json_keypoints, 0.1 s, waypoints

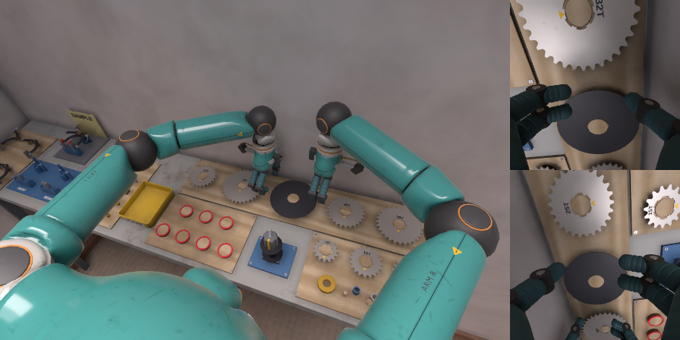R 514 -137 106, -1 2 -100, -99 12 1, 56, tips 0 -42 142, 12 31 131, -12 31 131. L 532 30 53, -1 0 -100, 98 -19 -1, 56, tips 0 42 142, 12 -31 131, -12 -31 131. Base. Camera 12 -206 749, 59 31 -74, 36 -93 -10
{"right": {"points": [515.1, -139.6, 226.0, 552.0, -141.8, 105.7, 476.6, -133.1, 106.4], "thumb": [0.0, -41.9, 141.8], "index": [11.5, 31.3, 131.2], "middle": [-11.5, 30.8, 131.0]}, "left": {"points": [533.2, 30.3, 173.1, 569.7, 22.6, 52.8, 494.9, 37.2, 53.4], "thumb": [0.0, 42.1, 142.1], "index": [11.5, -31.2, 131.5], "middle": [-11.5, -31.2, 131.5]}, "base": [0.0, 0.0, 0.000]}

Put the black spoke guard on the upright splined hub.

{"right": {"points": [534.4, -126.3, 180.4, 565.2, -119.5, 60.4, 503.1, -129.2, 60.4], "thumb": [0.0, -30.8, 136.1], "index": [11.5, 28.6, 129.9], "middle": [-11.5, 27.4, 129.8]}, "left": {"points": [533.8, 30.2, 169.1, 564.4, 23.7, 49.0, 502.3, 36.1, 49.2], "thumb": [0.0, 31.0, 135.2], "index": [11.5, -28.1, 129.9], "middle": [-11.5, -28.1, 129.9]}, "base": [-0.6, -0.2, 0.000]}
